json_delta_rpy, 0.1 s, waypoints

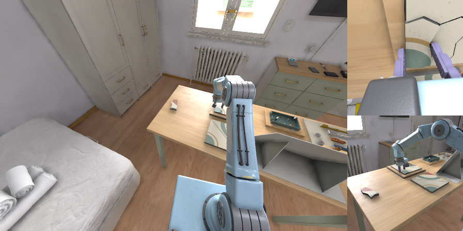R 714 19 36, 0 -10 -100, -2 -100 10, 45. Base. Camera 17 201 659, 65 14 -75, 21 -98 0

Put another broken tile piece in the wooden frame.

{"arm": {"position": {"x": 0.3, "y": -0.8, "z": 0.3}, "rotation": {"roll": -0.2, "pitch": 0.0, "yaw": 0.0}, "grip": 0.74}, "base": {"forward": 0.1, "left": 0.2, "turn_left": 0.0}}
